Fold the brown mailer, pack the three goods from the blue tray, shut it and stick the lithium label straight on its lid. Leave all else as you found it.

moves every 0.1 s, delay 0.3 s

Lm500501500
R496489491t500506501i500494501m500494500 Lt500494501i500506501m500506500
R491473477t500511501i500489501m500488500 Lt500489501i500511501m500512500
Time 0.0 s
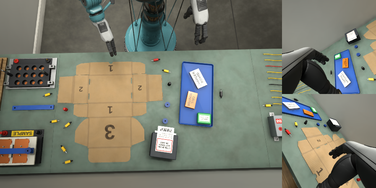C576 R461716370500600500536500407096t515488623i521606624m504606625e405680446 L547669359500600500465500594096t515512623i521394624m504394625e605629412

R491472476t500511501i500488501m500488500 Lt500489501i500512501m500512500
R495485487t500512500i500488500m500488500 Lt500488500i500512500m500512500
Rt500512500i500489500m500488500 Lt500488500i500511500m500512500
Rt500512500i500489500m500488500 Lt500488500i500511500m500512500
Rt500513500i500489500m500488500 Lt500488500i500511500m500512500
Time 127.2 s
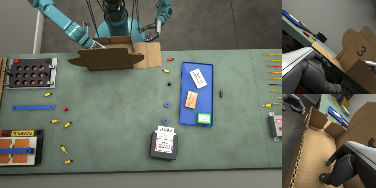C576 R449748366500600500589500455014t515526624i515566625m507544574e375702424 L502756403409503458459510591034t515487625i515419625m506456574e525709492

Ri499508501 L498501490
Rt501499500i499508501 L496501484
Ri499509501 L496502481
L497499482499500499500
Rt501499500 L498493487495500498500
Ri498509501 L498487491491500496500
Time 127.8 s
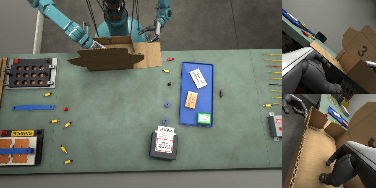C576 R449748366500600500590500455015t515526624i515567625m507544574e375702424 L501756398409503458459510591034t515487625i515419625m506456574e525710489

Rt500498501 L498483493488501493500
Ri498510501 L497482491486503491500e504501494
L496483488485504490500e505502488
L496485486484504490500e505503484
L495485486484505490500e505503482
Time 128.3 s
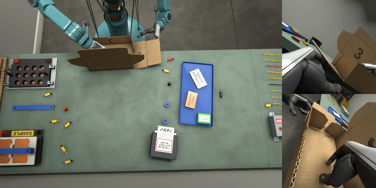C576 R449748366500600499590499455016t515525624i515569625m507544574e375702424 L499751393409504459461525589033t515487625i515420625m506456574e523711486

Rt501497501i500505501 L495485487484506489500
Ri500504501 L497483489485507489500
L498482490486508489500i501497501
Ri500503501 L497481492487508488500
Ri500503501 L494481492488508487500
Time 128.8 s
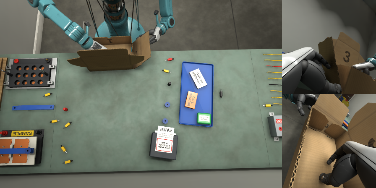C576 R449748365500600499589500455017t515525624i514572625m507544574e375702424 L497743387407511465476555580033t515487625i515421625m506456574e526712478

Rt500497501i500502501 L492483494490509486500
L490484494492510485500i500499500
Rt500497500i500502500 L489484495493510484500
Ri500502500 L489484495493509484500
Rt500497500i500501500 L490486495493508484500
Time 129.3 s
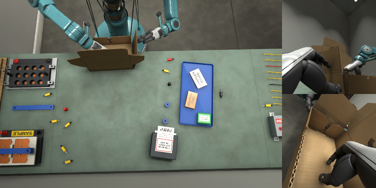C576 R449748365501600499589499455018t515525625i515571626m507544574e375702424 L495734384407526475503574568034t515487625i516419626m506456574e533712473

L490489495493508483500i500500499
L490494495494508483500
Ri500501500 L489497496494508483500e519493487
L489498496494507483500
Ri501500500 L489499496495507482500
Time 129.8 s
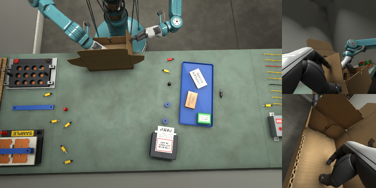C576 R449748365501600499589499455018t515524624i515571626m507544574e375702424 L490728382415551484535576555033t515487624i515420625m506456574e542709469

L490500496496507482500i500497501
L491502496496508482500
Rt499498501i500499500 L492503496497508482500
L492504496497508482500
L492505496497508482500
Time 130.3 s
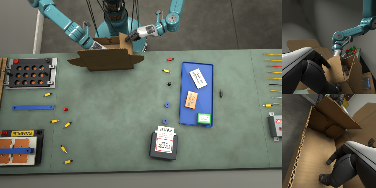C576 R449748365500600499589499455018t516524624i515571625m507544574e375702424 L485728380436576489567563541034t515487625i515419625m506456574e552704460

Ri500498500 L492507496498509483500
L493509495498511484500
Ri501497500 L495510496498510486500i500500499
L497507497499506492500i500501500
hold
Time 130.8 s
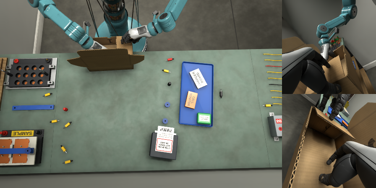C576 R449748365500600499589500455018t515524624i515571625m507544574e375702424 L482731379458590493586542528034t515487625i515418626m506456574e555701451

Ri501497500
hold
Ri501497500 Lt500499500i500502500
Rt499499501 L500502498500502497500t500493500i500507500
Ri501497500 L500503496500504493500i500509500
Ri500497499 L500504495501506491500t500492499i501508499m500500499
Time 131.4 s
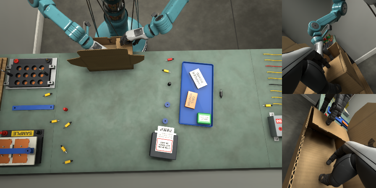C576 R449748365500600499589499455018t515524625i515570626m507544574e375702424 L482733378466594494592534520034t515487625i515419626m506456574e554700445

Ri500497499 L500505495501506491500t501480496i503520496m500500497
L499506496500506491500t502468490i504531490
Rt500498500i500501500 L499505496500504491500t502467489i504530489m500500497
Rt500497500 L498505497501502491500t502467488i503523491m500500497
R497511501i500502500 L497506497501501491500t501467488i502516494m500500497
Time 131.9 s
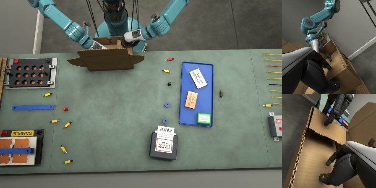C576 R449748366500600500589500455015t515525625i516567625m507544574e375702424 L482735377478597497597522513018t517478624i516431624m506456572e553698439

L496506498501500491500t500475492i501511497m500500497
Rt502499500i499502501 L496507499501500490500t499485496i500505500m500500497
Rt503500500i499502501 L497509499501500489500t499492498i500499501m500500497
Ri499503501 L497511499502500489500t498496499i499497501m500500497
Rt504500501 L498511499501500493500t498500500i499495501m500500497
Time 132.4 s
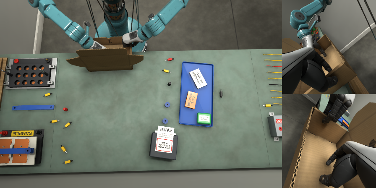C576 R449748365499600499589500455017t513523624i516568625m507544574e375702423 L484736376495600499599506510002t518468622i517444621m506456568e552697433

Rt505501501i499504501 Lt499502501i499495502m500499498
Lt500503501i499495502
Lt500503501i499496501m500500501
Rt505501500i499504500 Lt500503500i500497500m500500503
Rt505501500i499503500 Li500498500m500501504
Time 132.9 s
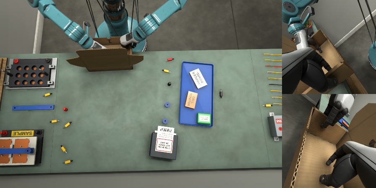C576 R449748365500600499590500456018t513523624i515569626m507544574e375702424 L483739376507600500599493510011t516472624i516435625m506456564e549696429

Lt499502501i499498501m500500506
Rt506502500 Lt499498501i499497501m500500508
L501501499t500496500i500499500
Ri500501500 L502501499t500494500m500500504
L502501499t500494500
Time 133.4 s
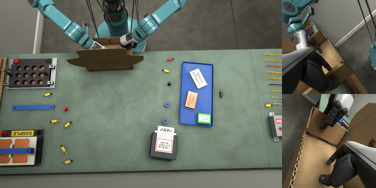C576 R449748365500600499590500456019t514523624i515571625m507544574e375702424 L483739376507600500599493510016t515475625i515430626m506456570e549696430

Ri500500501 L502501499t500496499i500506499
L502501499t500495498i501509498m500500499
Rt506503501i500499501 L503501499t500494498i501511498m500500498
Lt500493498i501511498m500500497
L503501500t501493498m500500497
